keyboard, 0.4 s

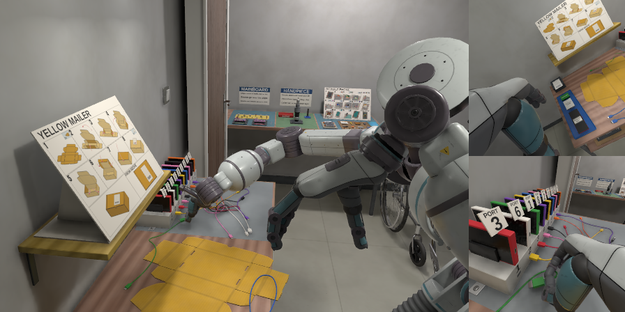R -186 797 1365, -42 91 2, 9 2 100, 0, tips 23 51 132, 28 66 137, 9 56 78. L 152 346 539, 0 100 0, 100 0 -8, 119, tips 21 14 152, 30 -130 154, 6 -130 154. Base. Camera 825, 1 35 94, 100 -2 0

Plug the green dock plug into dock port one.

R> a10 f7 w4 e2 thumb -1 -1 1 index -1 2 1 middle 0 0 -2
